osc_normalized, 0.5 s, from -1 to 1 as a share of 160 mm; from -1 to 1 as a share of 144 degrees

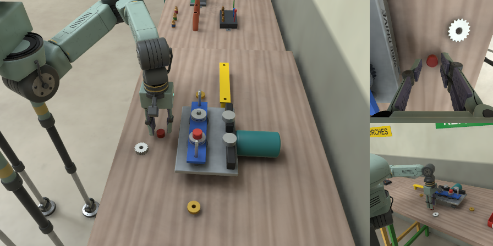R 585 -39 40, 0 0 -100, -100 0 0, 37. Base. Camera 708 -645 670, -6 70 -71, 100 7 -1

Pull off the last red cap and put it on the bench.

[0.240, -0.193, 0.546, 0.000, 0.000, 0.000, 0.38, 0.000, 0.000, 0.000]
